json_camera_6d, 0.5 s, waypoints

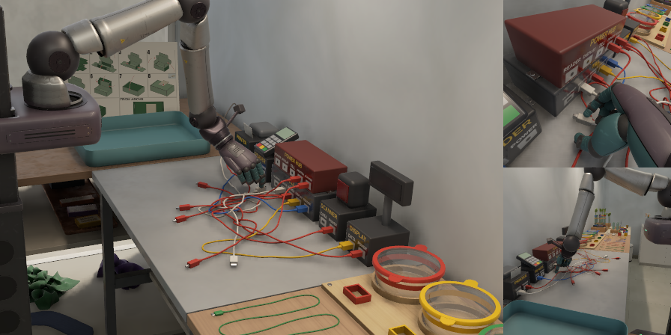R 11 39 2043, 29 76 58, 65 29 -70, 16, tips 15 25 124, 15 69 126, 6 43 74, -10 40 66, -22 39 59. Base. Camera 799, 4 -93 -36
{"arm": {"position": [0.011, 0.039, 2.043], "rotation": [0.701, -0.582, 0.412, 0.652, 0.290, -0.700], "gripper": 0.016, "thumb": [0.015, 0.025, 0.124], "index": [0.015, 0.069, 0.126], "middle": [0.006, 0.043, 0.074], "ring": [-0.010, 0.040, 0.066], "little": [-0.022, 0.039, 0.059]}, "base": [0.000, 0.000, 0.000]}

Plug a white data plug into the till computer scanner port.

{"arm": {"position": [-0.001, 0.038, 2.055], "rotation": [0.703, -0.580, 0.412, 0.652, 0.293, -0.700], "gripper": 0.014, "thumb": [0.014, 0.025, 0.124], "index": [0.015, 0.066, 0.125], "middle": [0.006, 0.043, 0.074], "ring": [-0.010, 0.040, 0.066], "little": [-0.021, 0.039, 0.059]}, "base": [0.000, 0.000, 0.000]}
